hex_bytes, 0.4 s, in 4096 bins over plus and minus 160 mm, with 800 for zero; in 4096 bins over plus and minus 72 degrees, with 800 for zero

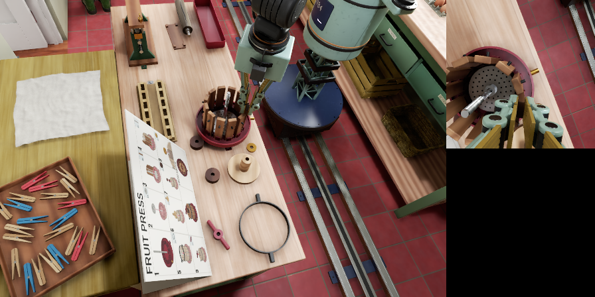R 145 664 527, 0 100 0, 96 0 -27, 9. Camera 816, 9 87 49, 99 -11 0

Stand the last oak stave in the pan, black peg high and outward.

8007FF84D800800800FF3
